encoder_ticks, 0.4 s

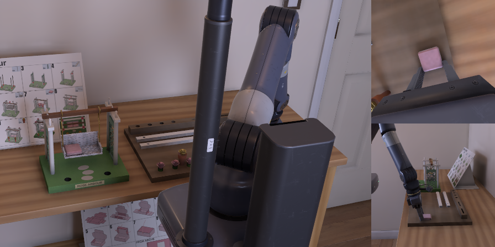R joints 41 57 88 26 25 -65, 462 -301 34, 27 0 -96, 1 -100 0, 49. Torso joints 567. Base. Camera -956 584 1021, 80 -34 -49, -35 -93 8
2520,2702,3051,2338,2331,1313,49,567,0,0,2048

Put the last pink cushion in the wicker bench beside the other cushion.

2504,2627,3096,2308,2352,1360,46,567,0,0,2048
